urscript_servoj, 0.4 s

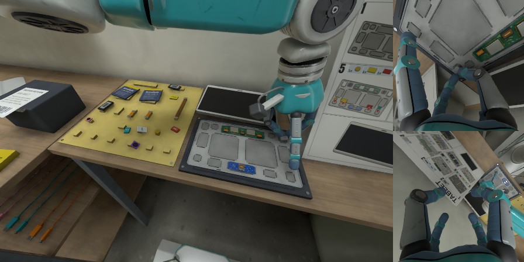R joints 117 52 -85 98 110 -102 -23, 442 -182 382, 10 -26 -96, 1 97 -26, 60, tips 0 -37 123, 36 0 123, 0 36 123, -36 0 123. L joints 70 2 -71 68 68 -73 -15, 415 -119 28, 0 -24 -97, 1 97 -24, 2, tips 0 8 122, 86 0 116, 0 -8 122, -86 0 116. Torso joints 430. Base. Head 13 46. Camera 156 18 259, 68 16 -72, 22 -97 0
servoj([2.0441, 0.9139, -1.4758, 1.7066, 1.9114, -1.7808, -0.3938]) # right
rq_move(134) # right
set_thumb([0.000, -0.037, 0.123]) # right
set_index([0.036, 0.000, 0.123]) # right
set_middle([0.000, 0.036, 0.123]) # right
set_ring([-0.036, 0.000, 0.123]) # right
servoj([1.2216, 0.0413, -1.2471, 1.1788, 1.1929, -1.2674, -0.2600]) # left
rq_move(252) # left
set_thumb([0.000, 0.008, 0.122]) # left
set_index([0.086, 0.000, 0.116]) # left
set_middle([0.000, -0.008, 0.122]) # left
set_ring([-0.086, 0.000, 0.116]) # left
set_torso([0.430])
set_base([0.000, 0.000, 0.0000])
set_head([0.2269, 0.7973])

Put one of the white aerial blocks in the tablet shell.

set_thumb([0.000, -0.036, 0.123]) # right
set_index([0.037, 0.000, 0.123]) # right
set_middle([0.000, 0.037, 0.123]) # right
set_ring([-0.037, 0.000, 0.123]) # right
servoj([1.2162, 0.0417, -1.2452, 1.1721, 1.1965, -1.2625, -0.2683]) # left
rq_move(255) # left
set_thumb([0.000, 0.006, 0.121]) # left
set_index([0.085, 0.000, 0.116]) # left
set_middle([0.000, -0.005, 0.121]) # left
set_ring([-0.090, 0.000, 0.114]) # left
set_head([0.2239, 0.7953])
